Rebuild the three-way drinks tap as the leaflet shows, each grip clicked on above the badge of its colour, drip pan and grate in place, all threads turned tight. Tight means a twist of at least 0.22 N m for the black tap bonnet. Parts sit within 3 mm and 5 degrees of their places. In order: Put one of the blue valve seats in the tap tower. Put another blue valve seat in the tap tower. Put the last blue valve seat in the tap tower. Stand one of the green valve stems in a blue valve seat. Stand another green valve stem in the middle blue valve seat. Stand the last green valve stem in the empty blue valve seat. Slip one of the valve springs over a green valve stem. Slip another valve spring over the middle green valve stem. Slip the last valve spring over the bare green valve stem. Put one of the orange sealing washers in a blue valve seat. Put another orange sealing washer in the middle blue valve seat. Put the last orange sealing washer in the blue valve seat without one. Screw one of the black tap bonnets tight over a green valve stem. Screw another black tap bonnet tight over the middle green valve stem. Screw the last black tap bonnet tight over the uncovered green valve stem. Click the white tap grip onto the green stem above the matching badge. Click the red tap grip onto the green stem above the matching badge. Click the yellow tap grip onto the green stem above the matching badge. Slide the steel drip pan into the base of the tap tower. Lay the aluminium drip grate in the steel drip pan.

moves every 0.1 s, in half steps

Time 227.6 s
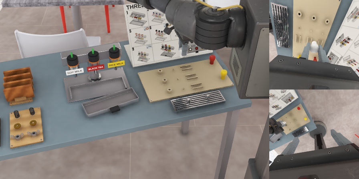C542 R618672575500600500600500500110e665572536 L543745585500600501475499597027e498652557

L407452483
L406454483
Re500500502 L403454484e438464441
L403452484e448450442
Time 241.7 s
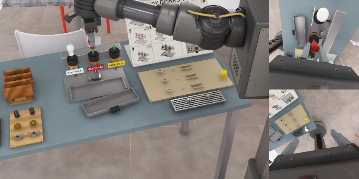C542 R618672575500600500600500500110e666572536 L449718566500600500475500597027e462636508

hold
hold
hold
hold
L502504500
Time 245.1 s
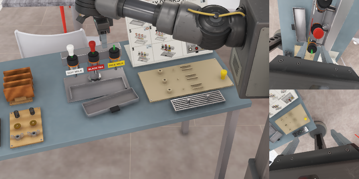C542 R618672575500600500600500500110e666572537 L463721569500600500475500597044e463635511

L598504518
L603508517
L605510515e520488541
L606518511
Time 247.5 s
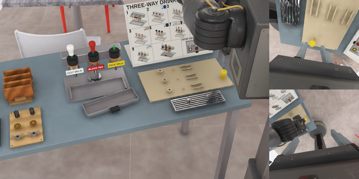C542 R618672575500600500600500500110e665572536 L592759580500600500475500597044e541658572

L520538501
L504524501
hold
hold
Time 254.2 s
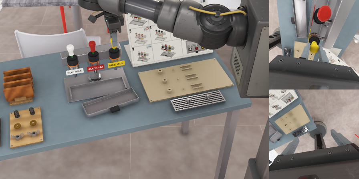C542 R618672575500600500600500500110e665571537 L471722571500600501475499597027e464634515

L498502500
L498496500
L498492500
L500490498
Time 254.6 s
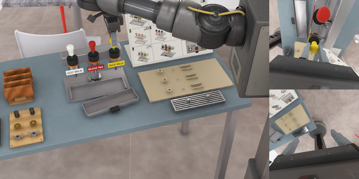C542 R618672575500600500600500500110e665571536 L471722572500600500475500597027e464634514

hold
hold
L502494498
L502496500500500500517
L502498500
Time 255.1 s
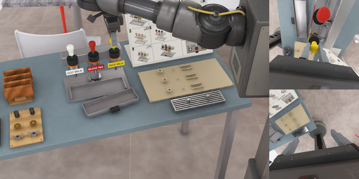C542 R618672575500600500600500500110e665571536 L471722572500600500475500597033e464634514

hold
hold
L504500499
L522498505
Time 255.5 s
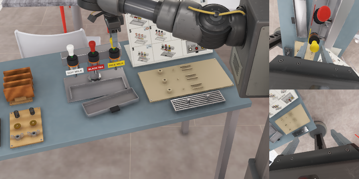C542 R618672575500600500600500500110e665571537 L472722572500600500475500597044e464634514

L544498506500498500500
L555502486500490500500
L553508457500482500500
L542514431500474500500
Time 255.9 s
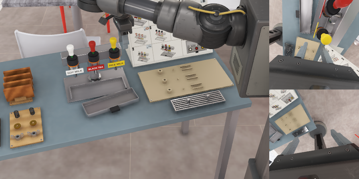C542 R618672575500600500600500500110e665571537 L483723567500600500466500594044e464634513

L532520416500466498500
L519526422503464494500
L508530441503464492503
L502534460503464492500
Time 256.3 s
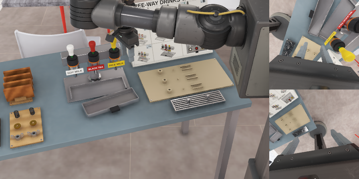C542 R618672575500600500600500500110e665571537 L486729551503600503442500581047e459641500

L496538473505464491505
L491538480507464491500
L486536482509464491500
L487536480509466491500
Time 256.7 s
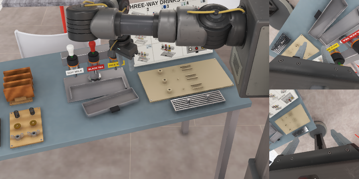C542 R618672575500600500600500500110e665571537 L484737547508599510422500562049e457646489

L487536480509466493504
L488536482511466493500
L488534484511466493500
L486534482511464495500
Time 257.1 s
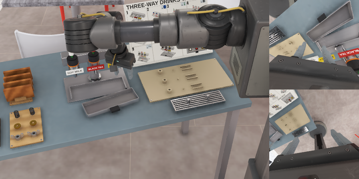C542 R618672575500600500600500500110e665571537 L481745543509598519408500540053e457649479

L486536482511464495503e499502464
L486536482513466496500e500496470
L484536482512466498500e499492476
L484534482512464500500e500492486
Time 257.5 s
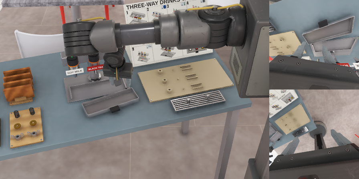C542 R618672575500600500600500500110e665571537 L478753539504595529401500514056e457649473

L484534484512466500504e499492492
L484536482512466500500e500496498
L484534482512466500500e499498506
L484534482512464500500e498500516
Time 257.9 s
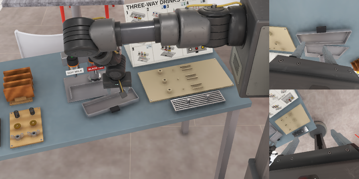C542 R618672575500600500600500500110e665571537 L474761536496593538401500488060e457648473

L483536479512464502504e499506524
L484534482512466504500
L484532484512470504500
L488524486510476503500
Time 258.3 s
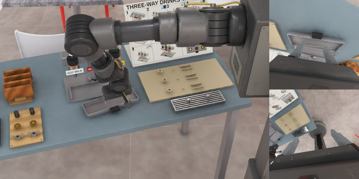C542 R618672575500600500600500500110e665571537 L471768532484589543406500465064e457650479

L493516489506484503500
L497508495502492500500
hold
hold
hold
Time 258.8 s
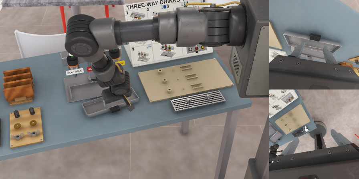C542 R618672575500600500600500500110e665571537 L470770531481588543409500459064e457652481

L502514498500498500500
L505532497
L505538497500498500500
L502538498e507532523
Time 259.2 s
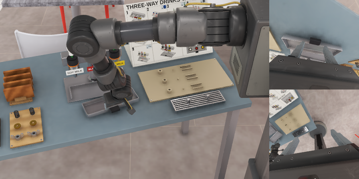C542 R618672575500600500600500500110e665571537 L471775531481588543409500458064e458656486

L502534498
L503526496
L500512500
hold
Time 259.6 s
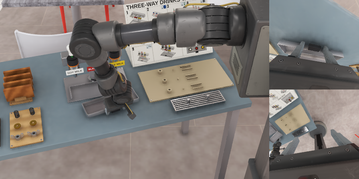C542 R618672575500600500600500500110e665571537 L471781530481588543409501458064e459660489

hold
L502500500500500500460
L502500500500500500460
L500500498500500500460
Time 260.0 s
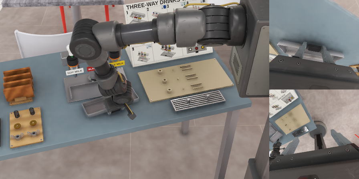C542 R618672575500600500600500500110e665571537 L471781530481588543409500458043e459661489

L500498498500500500460
L500498500500500500460
hold
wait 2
L492488499500504500500
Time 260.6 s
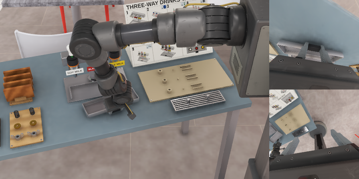C542 R618672575500600500600500500110e665571537 L471781530481588543409500458039e459660489

L480478497500508500500
L462482497502516502500
L452492495502520502500
L456496496502518500500
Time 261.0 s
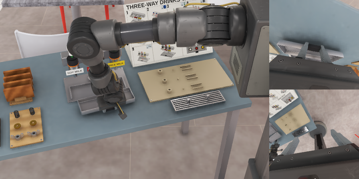C542 R618672575500600500600500500110e665571537 L464778529485588544405500468039e458656485

L468498497502512500500
L484498500502506502500
hold
hold
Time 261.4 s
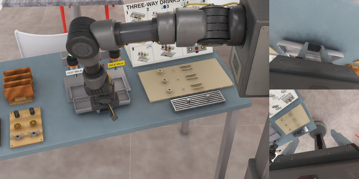C542 R618672575500600500600500500110e665571537 L459778529488588546403500474039e457655484

hold
hold
hold
L495500520
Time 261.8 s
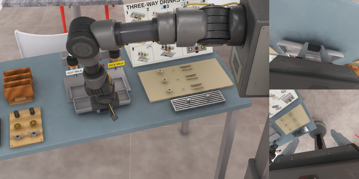C542 R618672575500600500600500500110e665571537 L459778529488588545403500474039e457655484

L490500541
L486500555
L486500557
L486500553
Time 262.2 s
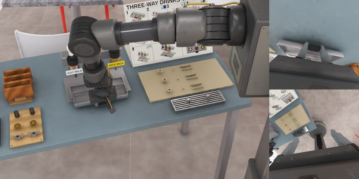C542 R618672575500600500600500500110e665571537 L456779541488588546403500474039e458657487

L487498547
L488498543
L490498541
L493500537
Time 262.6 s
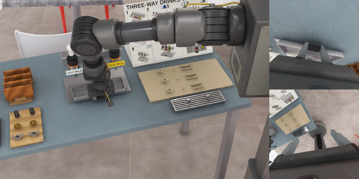C542 R618672575500600500600500500110e665571537 L453779550488588546403500474039e459660492

L494502529
L496502516
hold
L500498498
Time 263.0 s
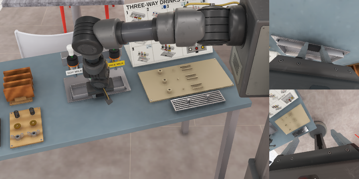C542 R618672575500600500600500500110e665571537 L453780553488588546403500474039e459661494

hold
L500500500500502500516
hold
hold
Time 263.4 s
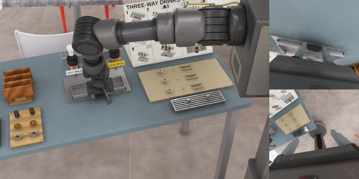C542 R618672575500600500600500500110e665571537 L453780553488588546403500475055e459661494

hold
L503496496
L506486483
L512472469
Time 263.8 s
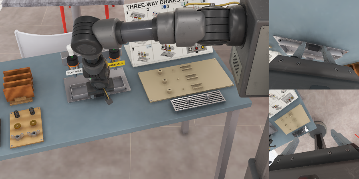C542 R618672575500600500600500500110e665571537 L453778551488588546403500475055e459660493

L532464460502500500500
L553462457504500501500
L574466462506500501500
L589472470508500503500
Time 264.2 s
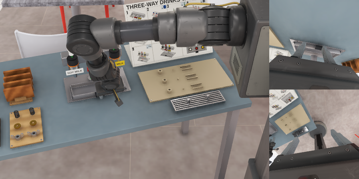C542 R618672575500600500600500500110e665571537 L466770543487586549403500475055e457654484

L594476475508500503500
L596478475508500501504
L600482480510500501500
L601484484510500501510
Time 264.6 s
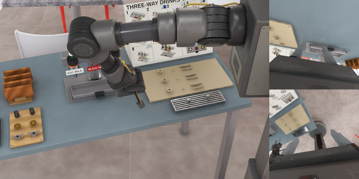C542 R618672575500600500600500500110e665571537 L487765538486583554403500474065e457656485

L600490490510500501500
L604496497510502501509
L605500499510502503500
L599502500510500503508e558650518
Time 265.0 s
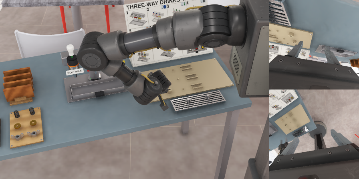C542 R618672575500600500600500500110e665571537 L509764537485579559403500475081e463675493

L575504499e558628490
L555504498506498501500e547600456
L542502500506500501500e543580425
L538502499506500503500e545578409
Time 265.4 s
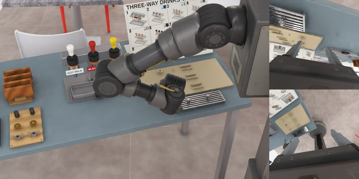C542 R618672575500600500600500500110e665571537 L521764537484577561403501475082e473697485

L540500500506500503508e558576407
L559500500508500501500e590592394
L575500500508500503500e625604384
L585500500510498503509e653598392
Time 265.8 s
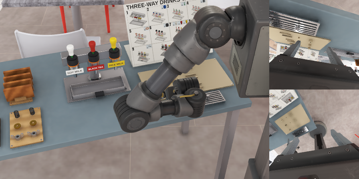C542 R618672575500600500600500500110e665571537 L534765536484575565403500475097e491716463

L595500499510498503500e669582405
L601500500510500503507e674562412
L599500502510500503500e665536422
L585500502510500501503e638514437
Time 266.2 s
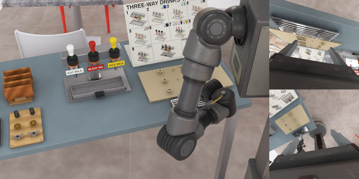C542 R618672575500600500600500500110e665571537 L555765536481570569403500474109e527729444

L562498503508500501500e599502456
L538498501e560498474
Le522498489
L504500501
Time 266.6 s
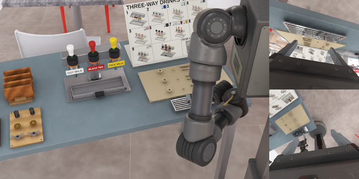C542 R618672575500600500600500500110e665571537 L561765536481568571403500474109e542729437

hold
hold
L501506506508500503500
L501516510514500504500
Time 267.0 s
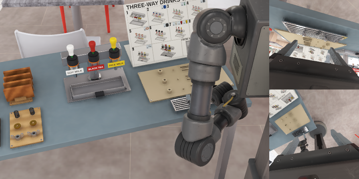C542 R618672575500600500600500500110e665571537 L562766537480565573403500474109e541729437

L498524512520500505500
L496528516523500505500
L495530518522500505500
L497530518516502504500
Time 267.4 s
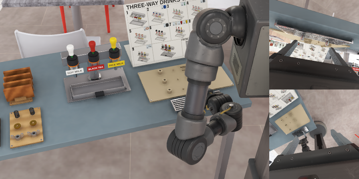C542 R618672575500600500600500500110e665571537 L561772541478553582404500474109e535729439

L497526518508502501500
L498520516504500501500
L497512510
hold
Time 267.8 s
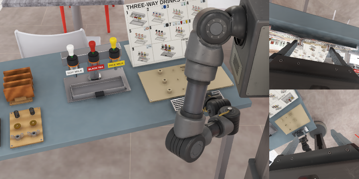C542 R618672575500600500600500500110e665571537 L560776543477550584403500474109e534730442

L500500500
L500500500498500500460
L500500500498500500460
L500500500500500500460
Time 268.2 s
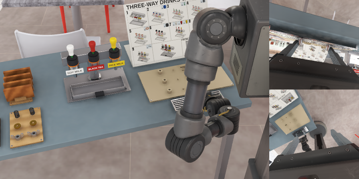C542 R618672575500600500600500500110e665571537 L560776543478551583403500474102e534731442

L502500500500500500460
L502500500500500500490
L500500500500500500490
L500500500500500500490
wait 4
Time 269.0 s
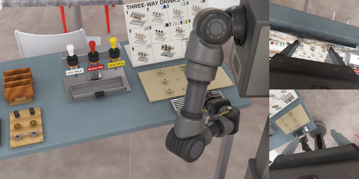C542 R618672575500600500600500500110e665571537 L560776543477551583403500474102e534731442

L498476500
L492456499
L464454499e460488494
L432464496
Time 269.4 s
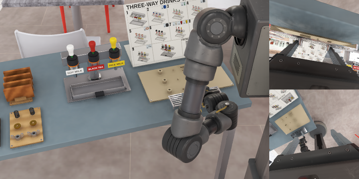C542 R618672575500600500600500500110e665571537 L555768543478551583403500474102e531729441

L408478497
L397492498
L395498497
L399498498
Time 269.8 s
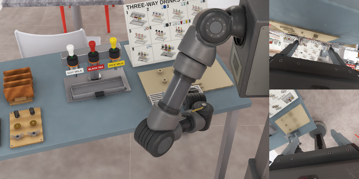C542 R618672575500600500600500500110e665571537 L533766542478551583403500474102e509721441

L397496498e390436519
L396498495
L393498497
L395498497
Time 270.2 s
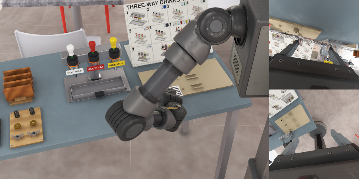C542 R618672575500600500600500500110e665571537 L510766542478551583403500474102e487706446

L395496497
L398498496
L398498496
L395496497
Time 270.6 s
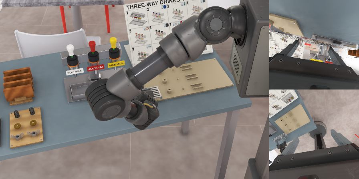C542 R618672575500600500600500500110e665571537 L488766541478551583403500474102e472689451

L398498506e456438538
L399500516e466450540
L402502533500500502500e476464539
L409502546
